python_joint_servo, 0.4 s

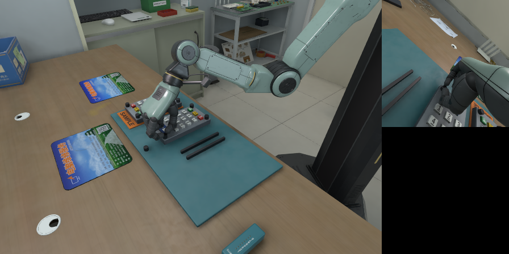R joints -4 27 90 20 -85 -31, 702 130 39, 0 0 -100, 78 63 0, 0, tips 22 42 129, 24 69 131, 8 53 84, -13 50 74. Torso joints 531. Base. Camera 656 705 522, -6 -78 -62, -100 9 -2
arm.servo_j([-0.069, 0.470, 1.564, 0.356, -1.488, -0.537])
arm.gripper.move(0.000)
arm.move_thumb(0.022, 0.042, 0.129)
arm.move_index(0.024, 0.069, 0.131)
arm.move_middle(0.008, 0.053, 0.084)
arm.move_ring(-0.013, 0.050, 0.074)
torso.move(0.531)
base.move(0.000, 0.000, 0.000)

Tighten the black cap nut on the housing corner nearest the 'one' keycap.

arm.servo_j([-0.188, 0.399, 1.678, -0.041, -1.432, 0.049])
arm.move_thumb(0.024, 0.051, 0.125)
arm.move_index(0.026, 0.061, 0.127)
arm.move_middle(0.008, 0.053, 0.081)
arm.move_ring(-0.013, 0.050, 0.071)
